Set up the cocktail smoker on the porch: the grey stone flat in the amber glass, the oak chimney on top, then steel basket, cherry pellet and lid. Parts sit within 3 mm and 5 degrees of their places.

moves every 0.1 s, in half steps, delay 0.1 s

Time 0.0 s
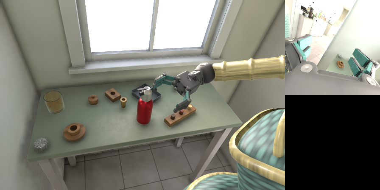C542 R528610376421507439439478576112e672560359

hold
R500494500
R500480500e500482500
R500464500e500464500
R498452498e500454498
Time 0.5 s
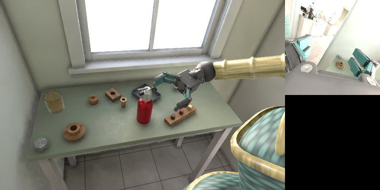C542 R528607376421507439439478576112e672559359

R498450498e500454496
R500454500e500456498
R500464500e500460502
R500478500e500470506
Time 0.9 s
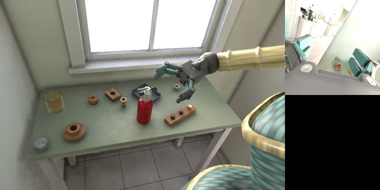C542 R528597376421507439439478576112e672549358

hold
hold
hold
R498498500
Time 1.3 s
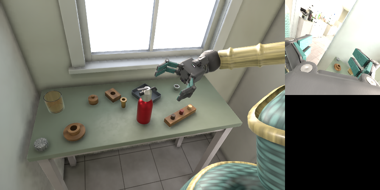C542 R528595376421507439439478576112e672545359

hold
B500500503
B500500513
B500500528
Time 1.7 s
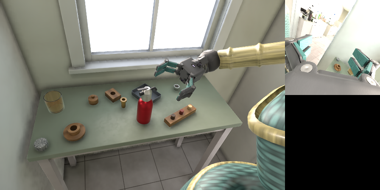C542 R528595376421507439439478576112e672545359

B500500543
R496500500 B500500554
R496500498 B500500563
B500500569
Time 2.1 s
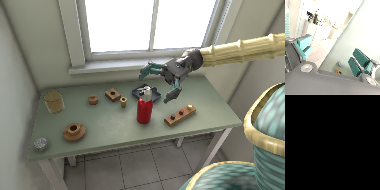C542 R513595370430507429429478567112e660545371

B500500573
B500500574
B500500571
B500500565
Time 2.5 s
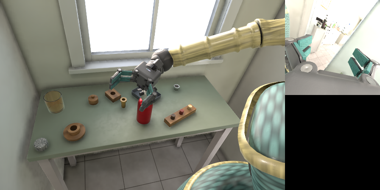C542 R491595356447507415416478550112e635545388

B500500555
B500500543
B500500529
R502498502 B500500515
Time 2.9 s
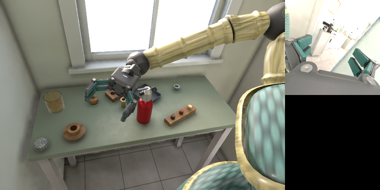C542 R478595343461507408410478537112e614545398

R504500502
hold
R500500500
hold
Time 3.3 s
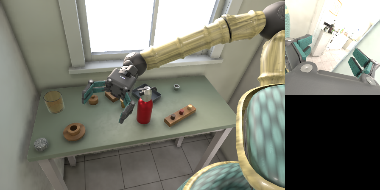C542 R478595342462507408409478536112e610545400

hold
hold
hold
R494500500500502500500
R486500502500504500500
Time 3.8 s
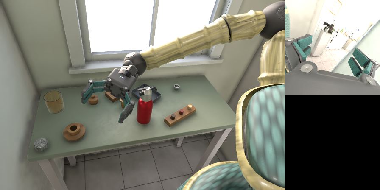C542 R477595342462507408409478536112e610545400

R474502503500508498500
R462502505500512498500
R450502509500516498500
R440504514500520498500e476504505
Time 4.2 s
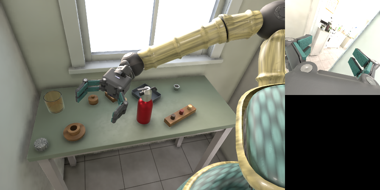C542 R471595343456507411412479542112e608545399

R430506516502524496500e472506505
R420508518502528494500e468504503
R413510522502530494500e462504501
R407514529500534492500e460506501
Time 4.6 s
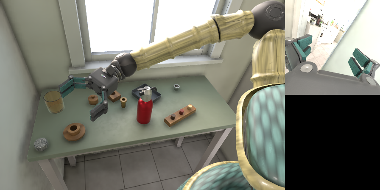C542 R456597347441510420420481557112e602546400

R403518533500536490500e456508501
R403520537502538488500e454508501
R403526537502540486500
R405532541502542484500
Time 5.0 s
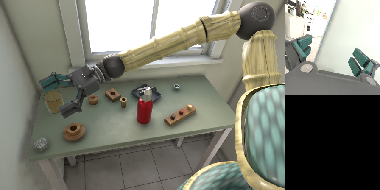C542 R435601354424515437435486575112e591547400

R409540542500542482500
R415544542499542478500
R423550542501542476500
R431554538501540474500
